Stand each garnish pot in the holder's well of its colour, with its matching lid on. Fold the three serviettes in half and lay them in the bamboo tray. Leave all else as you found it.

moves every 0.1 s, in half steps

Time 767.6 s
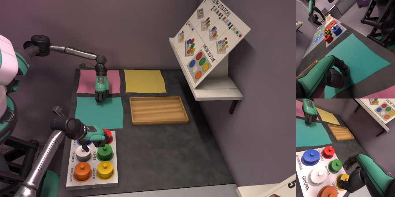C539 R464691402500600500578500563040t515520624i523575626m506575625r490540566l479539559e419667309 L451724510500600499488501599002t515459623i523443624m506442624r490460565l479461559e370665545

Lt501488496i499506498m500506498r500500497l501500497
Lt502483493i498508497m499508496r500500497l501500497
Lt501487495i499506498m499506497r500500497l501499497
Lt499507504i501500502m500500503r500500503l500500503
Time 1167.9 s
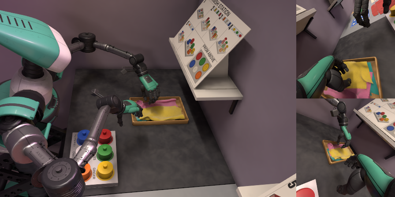C539 R495690444509599510565486574069t515505625i521589626m504589625r487589621l473592608e458646336 L517705493507599492433510573022t515471624i521434625m504435625r487434622l472432609e428664562

L485512482496502495500
L479520473494504494500
L476522469494504494500
L477526472494504494500
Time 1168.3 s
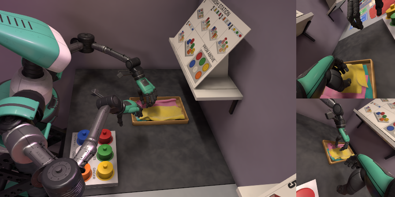C539 R495690444509599510565486574069t515505625i521589626m504589625r487589621l473592608e458646336 L514709488510599488435516574022t515471624i521434625m504435625r487434622l472432609e426665563

L482526480494502494500e491500504
L488528486495502497500e493502503
L492526490497500498500
L494528494498500499500
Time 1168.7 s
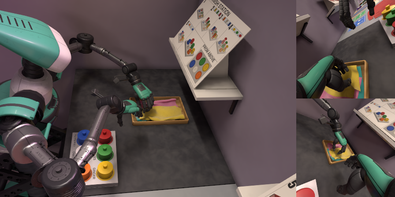C539 R495690444509599510565486574069t515505625i521589626m504589625r487589621l473592608e459647336 L511715484513598485436520574022t515471624i521434625m504435625r487434622l472432609e424666563

L495524497
L497522498
L498516499498500499500
L500512500
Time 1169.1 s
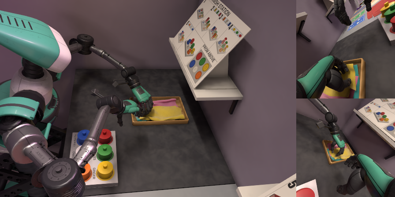C539 R495690444509599510565486574069t515505625i521589626m504589625r487589621l473592608e458647336 L510719484513598484436521574022t515471624i521434625m504435625r487434622l472432609e424668563

L500508500
hold
hold
hold
